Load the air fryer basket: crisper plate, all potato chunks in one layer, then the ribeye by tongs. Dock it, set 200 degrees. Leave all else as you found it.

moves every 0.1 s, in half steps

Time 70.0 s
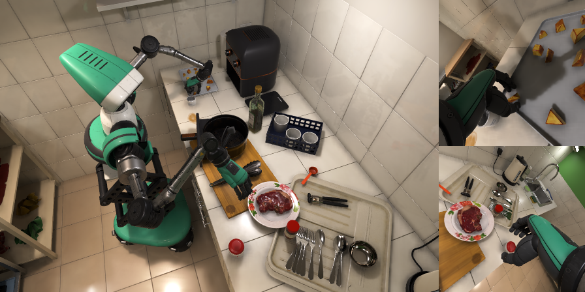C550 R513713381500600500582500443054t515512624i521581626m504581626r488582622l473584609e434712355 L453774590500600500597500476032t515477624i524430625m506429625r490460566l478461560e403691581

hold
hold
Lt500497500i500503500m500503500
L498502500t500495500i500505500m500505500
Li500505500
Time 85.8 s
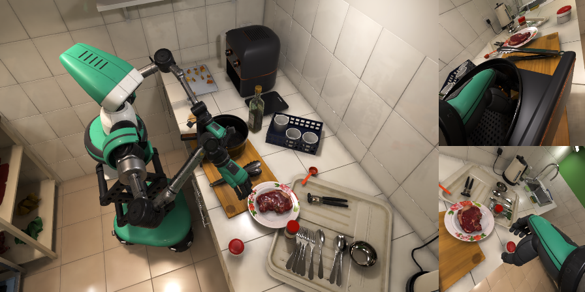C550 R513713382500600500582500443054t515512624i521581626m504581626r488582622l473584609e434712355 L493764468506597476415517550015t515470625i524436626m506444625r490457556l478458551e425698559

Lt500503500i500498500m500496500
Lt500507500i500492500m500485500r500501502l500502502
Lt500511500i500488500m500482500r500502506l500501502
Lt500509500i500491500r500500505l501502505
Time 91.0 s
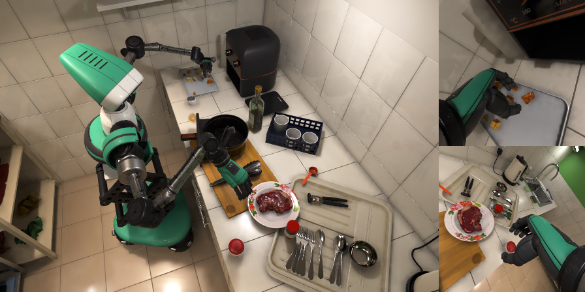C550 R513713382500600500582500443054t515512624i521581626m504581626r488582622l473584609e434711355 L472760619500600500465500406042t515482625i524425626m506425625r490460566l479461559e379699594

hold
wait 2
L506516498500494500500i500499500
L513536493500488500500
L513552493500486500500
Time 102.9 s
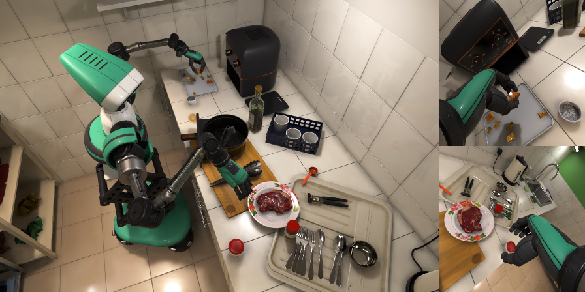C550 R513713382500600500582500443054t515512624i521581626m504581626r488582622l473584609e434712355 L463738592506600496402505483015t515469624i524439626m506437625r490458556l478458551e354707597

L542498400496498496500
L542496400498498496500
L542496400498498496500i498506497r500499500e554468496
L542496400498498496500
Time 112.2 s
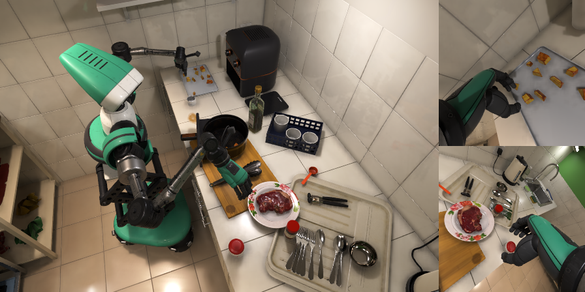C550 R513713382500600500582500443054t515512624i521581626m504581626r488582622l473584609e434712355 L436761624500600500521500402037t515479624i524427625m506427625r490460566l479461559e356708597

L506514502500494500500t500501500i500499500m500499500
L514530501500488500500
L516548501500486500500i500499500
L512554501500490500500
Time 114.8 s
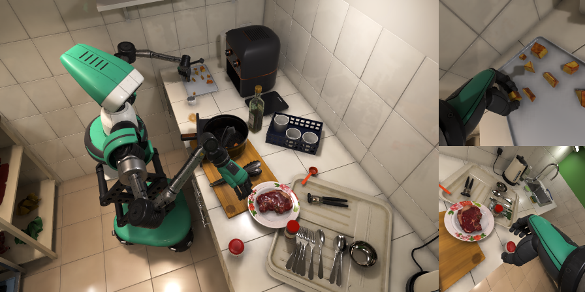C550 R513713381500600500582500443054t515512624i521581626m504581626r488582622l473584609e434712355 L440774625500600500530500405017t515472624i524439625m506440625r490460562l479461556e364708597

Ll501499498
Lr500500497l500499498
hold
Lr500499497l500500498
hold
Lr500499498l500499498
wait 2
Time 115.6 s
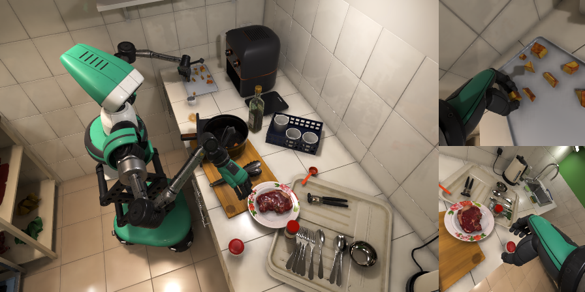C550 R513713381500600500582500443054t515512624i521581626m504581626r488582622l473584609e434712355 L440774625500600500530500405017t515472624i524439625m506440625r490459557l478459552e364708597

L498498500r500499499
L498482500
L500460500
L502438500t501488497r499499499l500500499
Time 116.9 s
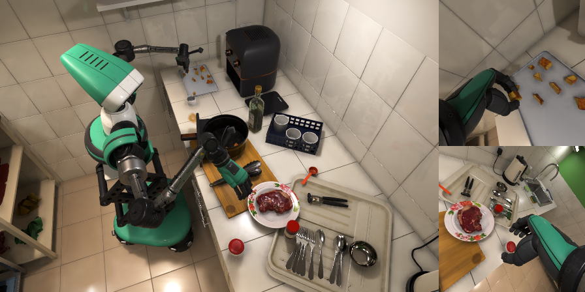C550 R513713382500600500582500443054t515512624i521581626m504581626r488582622l473584609e434712355 L439757625500600500530500405017t515472624i524439625m506440625r490457556l478458551e362706597

L505428486500502500500e504474496
L511420465498504502500
L521438436498508502500
L529466409496510504500
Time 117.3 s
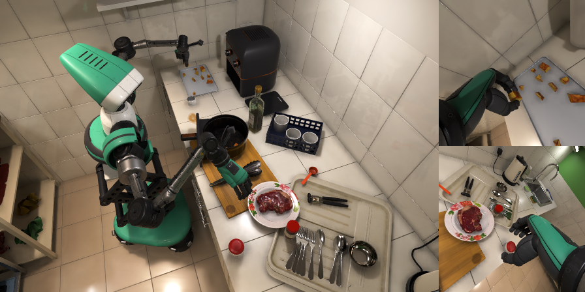C550 R513713382501600500582500443054t515512624i521581626m504581626r488582622l473584609e434712355 L441742620500600499528500404017t515472624i524439625m506440625r490457556l478458551e364700596

L534484397496512504500
L536494395496512504500
L534498395496512504500e549464484
L534496393494512504500e548446476
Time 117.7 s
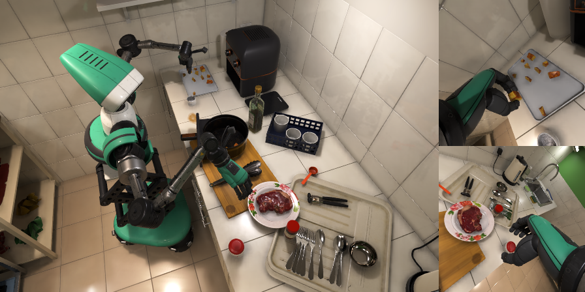C550 R513713382500600500582500443054t515512624i521581626m504581626r488582622l473584609e434712355 L449739595496600497519498402017t515472624i524439625m506440625r490457556l478458551e374695594

L534494393494512502500e554440468
L534496393494512504500e555442461
L534494395496512504500e559450457
L534494395496512504500e558452451
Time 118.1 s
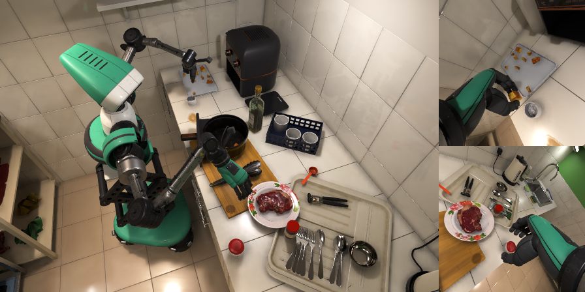C550 R513713381500600500582500442054t515512624i521581626m504581626r488582622l473584609e434712355 L456738573493600495510496401017t515472624i524439625m506440625r490457556l478458551e386683586

L536494395494512502500e560460449
L534496395494512502500e562472449
L534496395494512502500e559472441
L534496395494512504500e557468431
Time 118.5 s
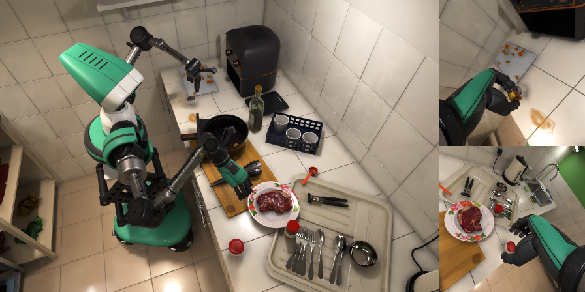C550 R513713382500600500582500443054t515512624i521581626m504581626r488582622l473584609e434712355 L463737553491599493503493400017t515472624i524439625m506440625r490457556l478458551e399676574

L536494395496512504500e557478431
L536494395496512502500e555490433
L534496395494512502500e553498434
L534496395494514502500e551504432
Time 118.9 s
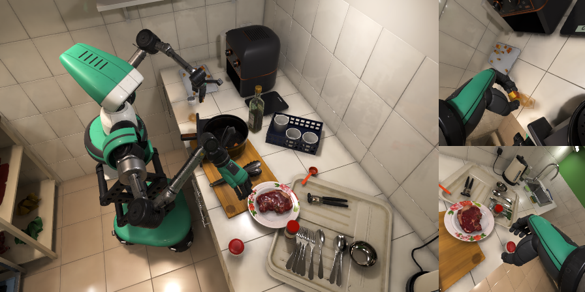C550 R513713381500600500582500443054t515512624i521581626m504581626r488582622l473584609e434712355 L471736528487599491493490401017t515472624i524439625m506440625r490457556l478458551e411673559

L534494393494514502500e548506426
L534496393496512502500e546510420
L534496393496512502500
L534496395496512502500e544536426
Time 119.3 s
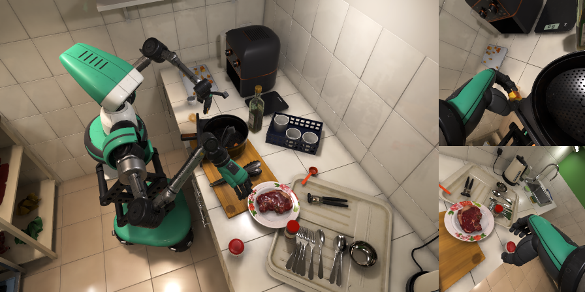C550 R513713382501600500582500443054t515512624i521581626m504581626r488582622l473584609e434712355 L479735505483598490484487402017t515472624i524439625m506440625r490457556l478458551e422675542

L534496395494512502500e548556426
L534500397494512502500e541556416
L533520405496510502500
L526542420496510500500
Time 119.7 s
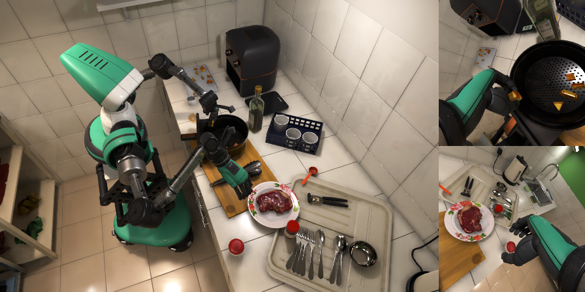C550 R513713382500600500582500443054t515512624i521581626m504581626r488582622l473584609e434712355 L486736483479597489476484404017t515472624i524439625m506440625r490457556l478458551e430686524

L514566451e519554464
Re500500500 L507582481e520558494
L504590500e519562511
L502588502e515558511
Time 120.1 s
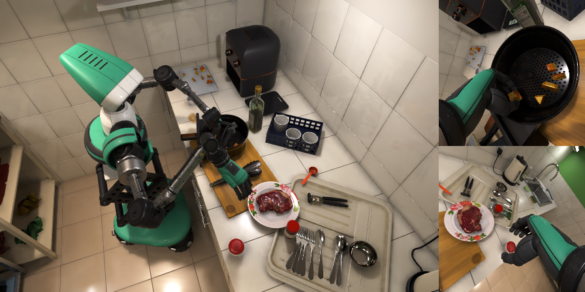C550 R513713381501600500582500443054t515512624i521581626m504581626r488582622l473584609e434712355 L488750476479597488474483405017t515472624i524439625m506440625r490457556l478458551e434698520

L500570500e509548511
L498550500
L498526500500500500500
hold
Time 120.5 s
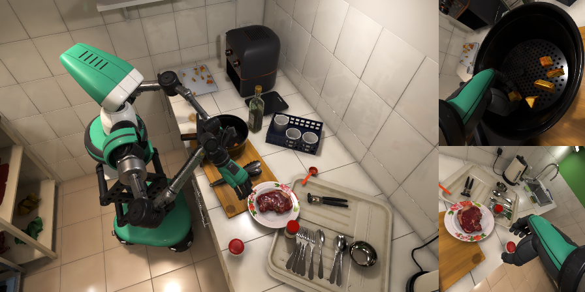C550 R513713381500600500582500443054t515512624i521581626m504581626r488582622l473584609e434712355 L488764476479597488474483405017t515472624i524439625m506440625r490457556l478458551e435705521

hold
hold
Lt501494499i500503500m500503499
Lt500501500i500501500m500501500
Li500499500m500499500
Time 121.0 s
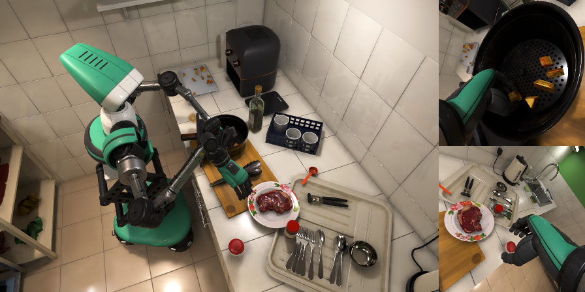C550 R513713382500600500582500443054t515512624i521581626m504581626r488582622l473584609e434712355 L488764476479597488474483405019t515473624i524439626m507439626r490457556l478458551e435705521

Lt500501500i500498500m500498500
Lt500501500i500497500m500497500
Lt500502500i500497500m500497500
Lt500504500i500494500m500493500r500500503l500501503
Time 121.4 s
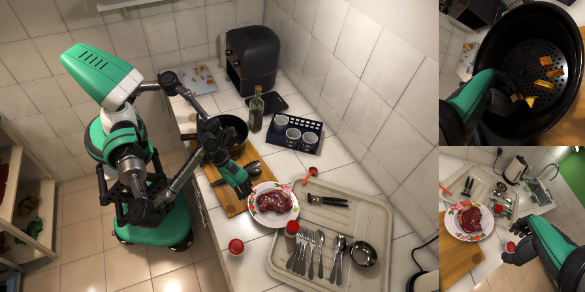C550 R513713382500600500582500443054t515512624i521581626m504581626r488582622l473584609e434712355 L488764476479597488474483405024t515475624i524436626m507436626r490457556l478458551e435705521

Lt500502500r500501503
Lt501500500r500502507l501502506
Lt500499500r500501504l501501504
Ll500500503
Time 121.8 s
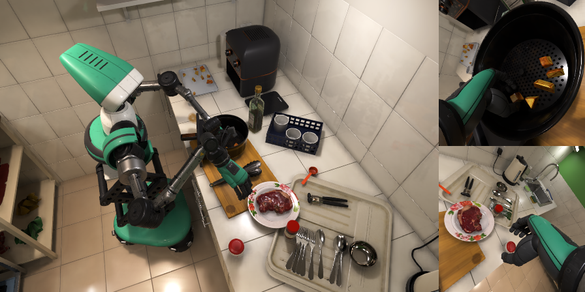C550 R513713382500600500582500443054t515512624i521581626m504581626r488582622l473584609e434712355 L488764476479597488474483405030t515476624i524431626m507431626r490459562l478461556e435705521

Lr500500502l500500502
hold
L500498500r500500502
L500486500r500500502l501500501
L500466500
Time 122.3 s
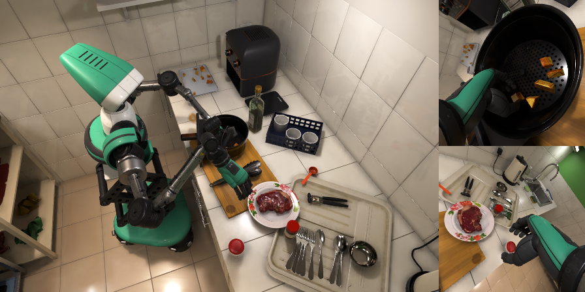C550 R513713382500600500582500443054t515512624i521581626m504581626r488582622l473584609e434712355 L488762476479597488474483405030t515476624i524431626m507431626r490459565l478461559e435705521

L500440500l501500501
L500418500r500501501
L497408510500502500500
L492406529500504498500e486448527
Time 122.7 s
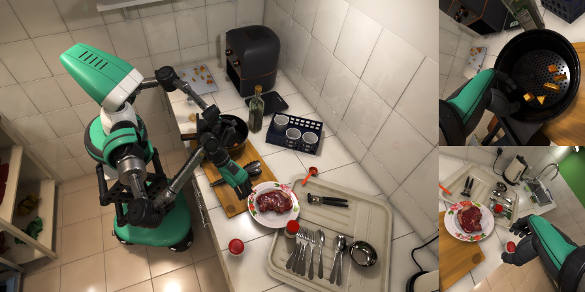C550 R513713381500600500582500443054t515512624i521581626m504581626r488582622l473584609e434712355 L488745478479597488473483405030t515476624i524431626m507431626r490460566l479461559e434698521

L484426555502506498500e487452557
L476460582502510498500e477454592
L472488601500512496500e472458607
L472500607502512496500e456450604
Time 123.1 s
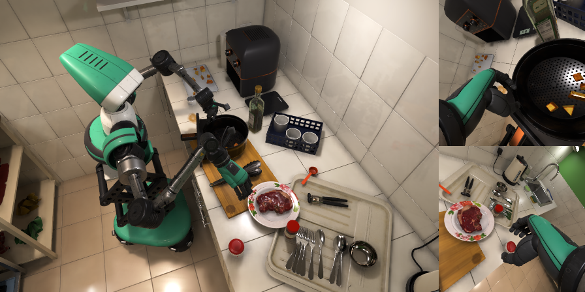C550 R513713382500600500582500443054t515512624i521581626m504581626r488582622l473584609e434712355 L483737495482598490466484407030t515476624i524431626m507431626r490460566l479461559e429688538

L470504607502510496500e445446593
L470504605502510498500e441458589
L470504603500512498500
L472504605502512496500
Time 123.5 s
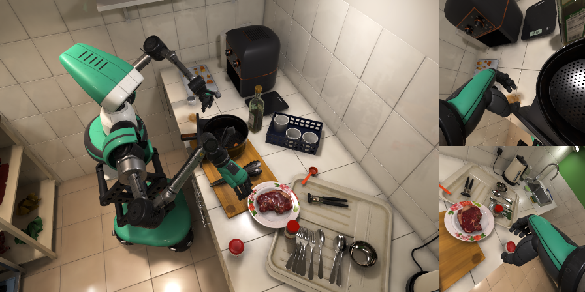C550 R513713381500600500582500443054t515512624i521581626m504581626r488582622l473584609e434712355 L477738517484598492457486411030t515476624i524431626m507431626r490460566l479461559e417680558

L472504607502512496500
L472504605502512496500e432508580
L470506603502512496500e426510574
L472504603502512496500e423516568
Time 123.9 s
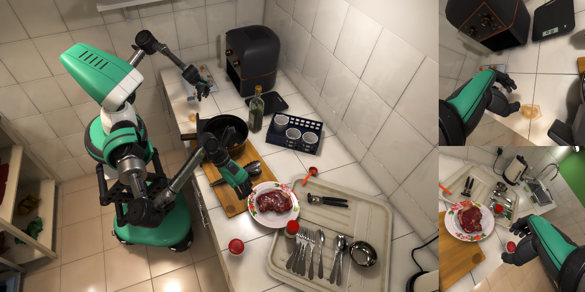C550 R513713382500600500582500443054t515512624i521581626m504581626r488582622l473584609e434712355 L471740540487599495449489415030t515476624i524431626m507431626r490460566l479461559e403682576

L472504605502510496500e419522565
L472504605502510496500e416528559
L470504603502512496500
L470504603502512496500
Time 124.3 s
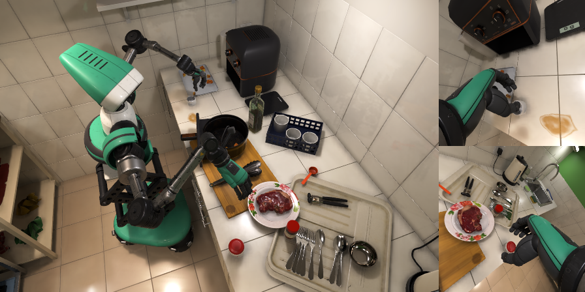C550 R513713382500600500582500443054t515512624i521581626m504581626r488582622l473584609e434712355 L464741562490599496442491419030t515476624i524431626m507431626r490460566l479461559e385688589

L472504603502512496500
L472504605502512494500
L472504605502512494500
L472504605502510496500
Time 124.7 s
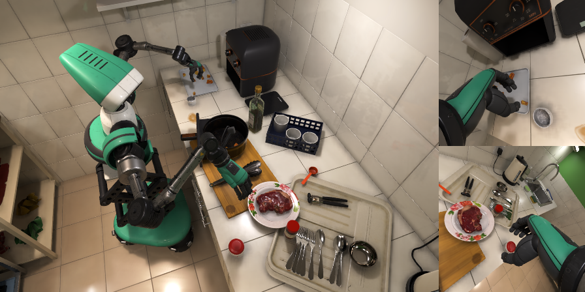C550 R513713382500600500582500443054t515512624i521581626m504581626r488582622l473584609e434712355 L458742584493600498434494425030t515476624i524431626m507431626r490460566l479461559e367698596

L472504603502510496500
L470506603500512496500
L470504605502512494500
L472504605502512494500
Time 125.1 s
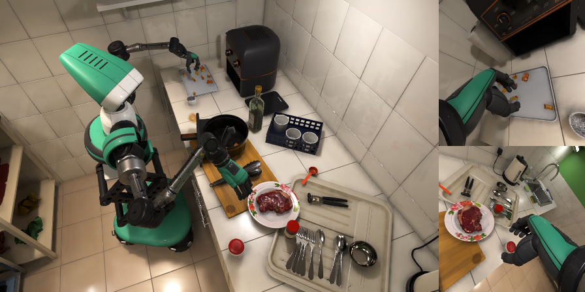C550 R513713382500600500582500443054t515512624i521581626m504581626r488582622l473584609e434712355 L452743607497600499428497431030t515476624i524431626m507431626r490460566l479461559e353706597

L472510603502512494500
L474522598502510496500
L478542580502508496500
L486564551
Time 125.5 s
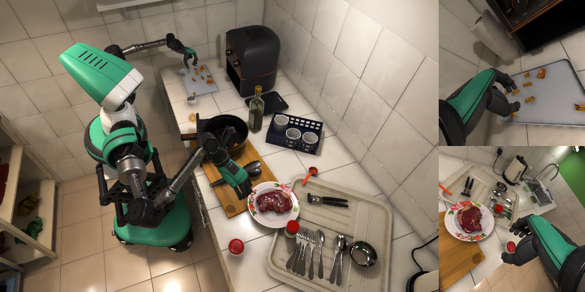C550 R513713382500600500582500443054t515512624i521581626m504581626r488582622l473584609e434712355 L447750625499600500423499436030t515476624i524431626m507431626r490460566l479461559e346711596

L492572525500502498500
L498560506
L500538500
L500516498
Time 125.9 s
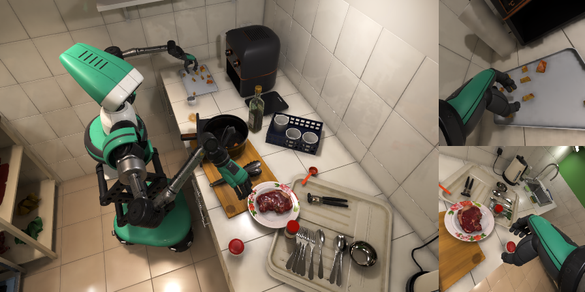C550 R513713382500600500582500443054t515512624i521581626m504581626r488582622l473584609e434712355 L447761627500600500423499436030t515476624i524431626m507431626r490460566l479461559e344714595

hold
hold
L504514494500506500500t500501500i500499500m500499500
L509532487500512500500
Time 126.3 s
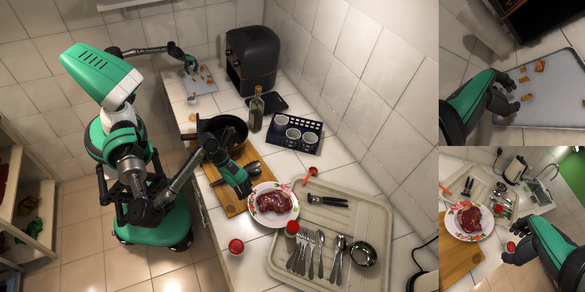C550 R513713382500600500582500443054t515512624i521581626m504581626r488582622l473584609e434712355 L447763626500600500421500438031t515476624i524431626m507430626r490460566l479461559e344714595

L509548485500512500500
L507554487500510500500
L503548492
L502536498
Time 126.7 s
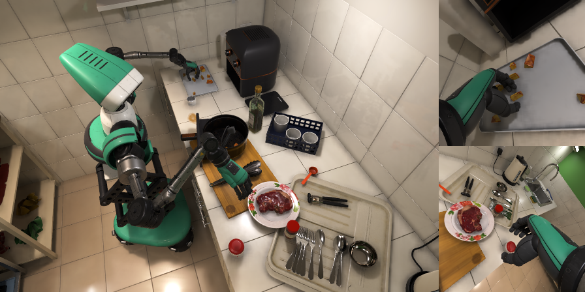C550 R513713382500600500582500443054t515512624i521581626m504581626r488582622l473584609e434712355 L449772624500600500418499443032t515477624i524430626m507430626r490460566l479461559e345714596

L500520500
hold
Li500499500
hold
Lt500497500i500503500m500503500
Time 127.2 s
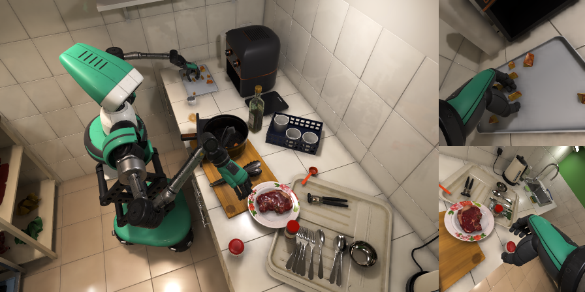C550 R513713382500600500582500443054t515512624i521581626m504581626r488582622l473584609e434712355 L449774624500600500418500443032t515477624i524431625m507430625r490460566l479461559e346715596

L498502500t500495500i500505500m500505500
Lt500495500i500505500m500505500
Lt500495500i500506500m500505500
Lt500496500i500506500m500505500
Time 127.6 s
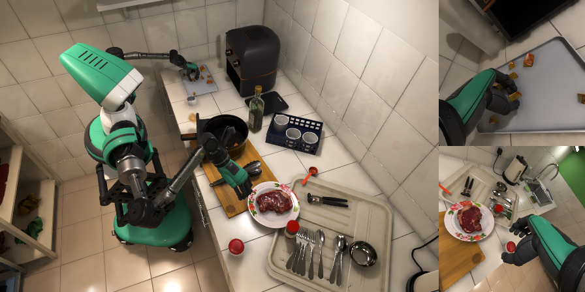C550 R513713381500600500582500443054t515512624i521581626m504581626r488582622l473584609e434712355 L449774624500600500418500443020t515471624i524436626m507436625r490460566l479461559e346715596

Lt500496500i500506500m500505500
L498502500t500496500i499507500m500505500
Lt500495500i499507500m500505500
Lt500495500i500507499m500506500
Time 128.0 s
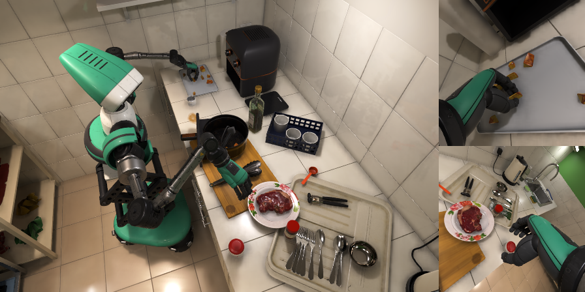C550 R513713381500600500582500443054t515512624i521581626m504581626r488582622l473584609e434712355 L449774624500600500418500443010t515467625i524442626m507442626r490460566l479461559e346715596

L498502500t500500499m500506500
L498498500t500495498m500502498
L498482500t501490497i499504499m499502498r500499498l500500498
L498460500t502485496i498505498m499503497r500500497
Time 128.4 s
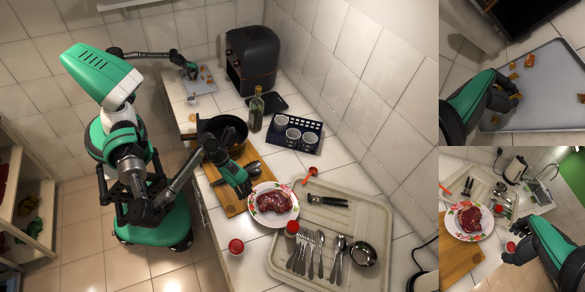C550 R513713382500600500582500443054t515512624i521581626m504581626r488582622l473584609e434712355 L449771624500600500418500443007t515466624i524445626m506443625r490460565l479461558e345715596

L500438498m499505498l501500497
L500430500i498507497m500506497r500500497
L500438500500502500500r500500497l501499498
L500454500r500500497l500500498
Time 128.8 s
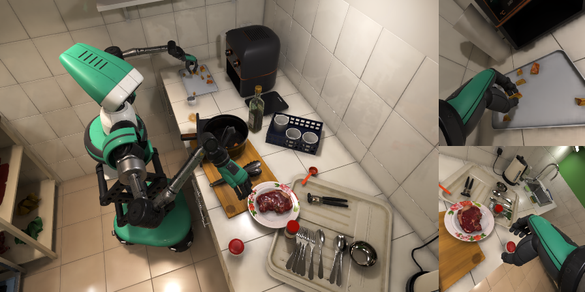C550 R513713381500600500582500443054t515512624i521581626m504581626r488582622l473584609e434712355 L448759624500600500417500444006t515465624i524445626m507443625r490460561l479460555e345714595

L500476500
Lr500499497l500500498
L500500500
Lr500499497l500499498
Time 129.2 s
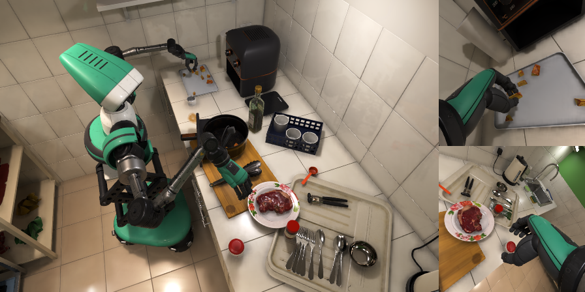C550 R513713382500600500582500443054t515512624i521581626m504581626r488582622l473584609e434712355 L448757624500600500417500444006t515465624i524445626m507443625r490459558l479460553e345713595

L500496500
L500476500
L502454498r500499499l500499499
L505432482
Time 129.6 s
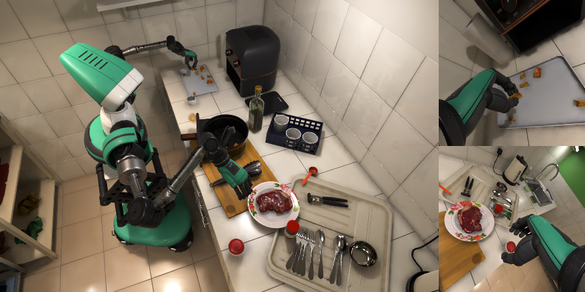C550 R513713382500600500582500443054t515512624i521581626m504581626r488582622l473584609e434712355 L449752624500600500417500444006t515465624i524445626m507443625r490459557l478459552e345713596

L509424461500500502500
L519442432502502504500r500499499
L525468408502502506500
L528486395500502506500e534476503
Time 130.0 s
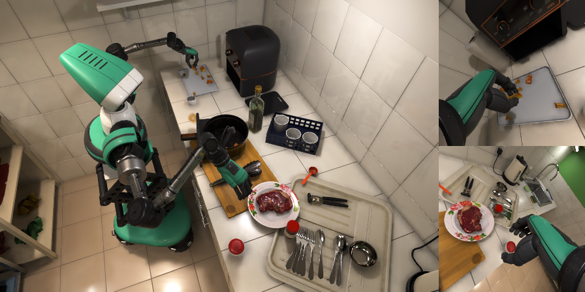C550 R513713382500600500582500443054t515512624i521581626m504581626r488582622l473584609e434712355 L453740608498600501417499444006t515465624i524445626m507443625r490458556l478458551e350710596

L528494393500502506500e540472501
L528496393500502506500e546468500
L526498394500502506500
L530494393500502506500
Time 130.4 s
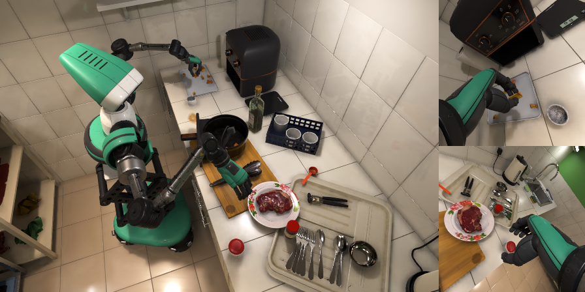C550 R513713382500600500582500443054t515512624i521581626m504581626r488582622l473584609e434712355 L459739586494600502416496446006t515465624i524445626m507443625r490458556l478458551e359704597

L530494393500502506500
L528496393500502506500
L528494393500502506500e575460482
L528494393500502506500e580458474
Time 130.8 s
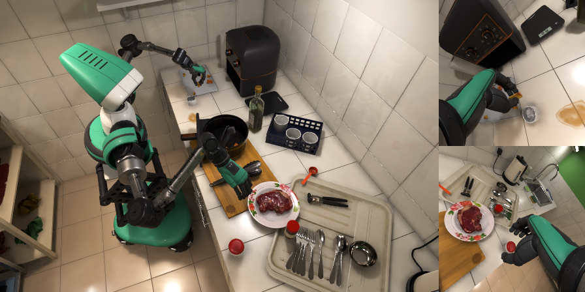C550 R513713382500600500582500443054t515512624i521581626m504581626r488582622l473584609e434712355 L465738563489599503416492447006t515465624i524445626m507443625r490458556l478458551e375696594

L528494393502502504500e582462467
L528496393500502504500e583464459
L528496395500502506500
L528494393500504506500
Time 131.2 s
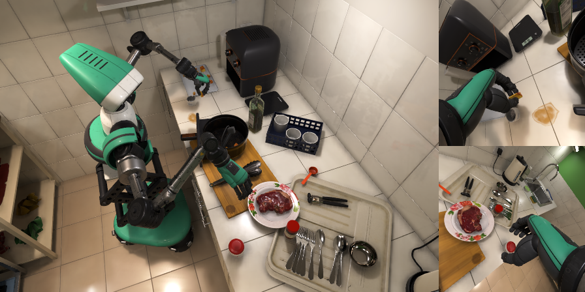C550 R513713382500600500582500443054t515512624i521581626m504581626r488582622l473584609e434712355 L471737540485599504415490448006t515465624i524445626m507443625r490458556l478458551e393688586

L530494393500504504500
L530496393500502504500e575474432
L528496393500502506500
L528494393
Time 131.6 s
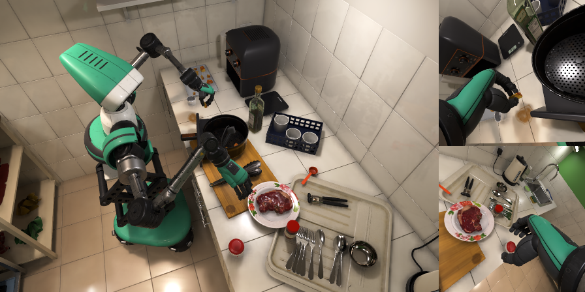C550 R513713382500600500582500443054t515512624i521581626m504581626r488582622l473584609e434712355 L477736517481598505415486449006t515465624i524445626m507443625r490458556l478458551e409683571

L528494393500502504500
L528494395502502504500
L528500395500502504500e551496406
L524518404500502504500e541502412
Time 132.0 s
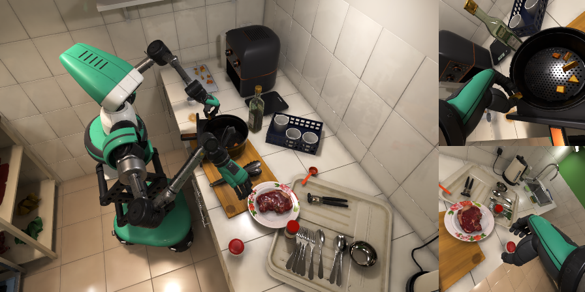C550 R513713382500600500582500443054t515512624i521581626m504581626r488582622l473584609e434712355 L483736495478597506415484450006t515465624i524445626m507443625r490458556l478458551e422682552

L520540418500502504500
L512566449
L506584479
L502588498
